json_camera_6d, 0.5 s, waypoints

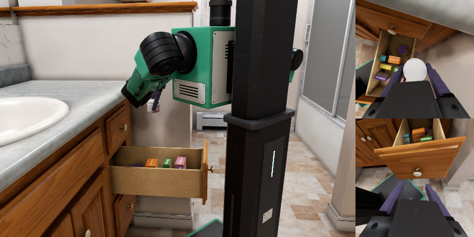R 222 184 1144, -73 67 12, 12 -5 99, 60. L -113 -62 1213, -30 88 36, -20 -43 88, 60. Camera 638, -2 -95 -30
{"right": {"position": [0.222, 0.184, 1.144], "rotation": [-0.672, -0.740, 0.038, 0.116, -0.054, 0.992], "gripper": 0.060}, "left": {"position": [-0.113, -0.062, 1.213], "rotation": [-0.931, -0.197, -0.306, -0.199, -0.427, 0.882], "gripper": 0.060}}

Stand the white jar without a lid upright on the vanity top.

{"right": {"position": [0.222, 0.184, 1.143], "rotation": [-0.672, -0.740, 0.038, 0.116, -0.054, 0.992], "gripper": 0.060}, "left": {"position": [-0.125, -0.172, 1.188], "rotation": [-0.951, -0.305, -0.049, 0.069, -0.362, 0.930], "gripper": 0.054}}
